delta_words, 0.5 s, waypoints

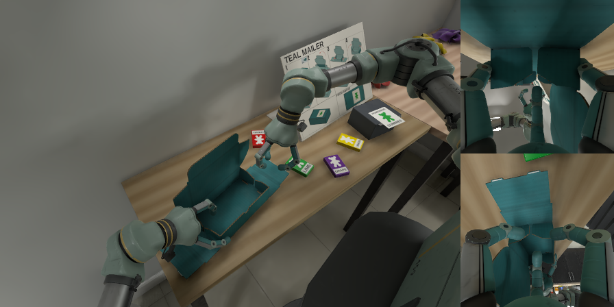R 94 593 490, -25 94 -25, 16 -22 -96, 44, tips 0 -30 134, 26 15 133, -26 15 133. L -72 619 347, 57 58 59, -82 41 39, 87, tips 0 73 145, 61 -42 147, -7 -4 138. Base. Camera 675, -3 74 67, 100 4 0

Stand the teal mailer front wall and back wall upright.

R right 10 down 25 away 55 tipnear 4 cw 38 tipright 13 open 1t500500499i500500500m500500500 L left 10 down 2 away 16 ccw 1 close 15t500481503i477530503m500500500 B500500500
